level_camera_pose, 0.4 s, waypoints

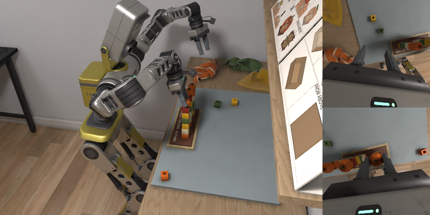R 74 791 1124, 33 94 -8, -23 0 -97, 35. L 190 730 1479, 29 93 -23, -61 0 -79, 48. Base. Camera 1027, -2 59 81, 100 4 0
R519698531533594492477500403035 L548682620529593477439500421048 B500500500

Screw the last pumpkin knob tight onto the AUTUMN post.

R519698531531595492477500403048
